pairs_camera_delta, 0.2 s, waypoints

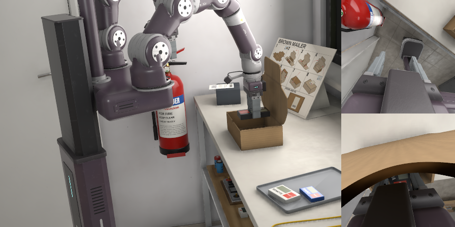R 308 -5 1825, 10 95 30, 9 29 -95, 58. L -6 -248 2077, 10 95 30, 43 23 -87, 70. Base. Camera 676, -10 -95 -30

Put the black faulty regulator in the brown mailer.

R: position x=+1 y=+14 z=+2 grip=-6 | L: position x=+0 y=+0 z=+0 | base forward=+0 left=+0 turn_left=+0.0
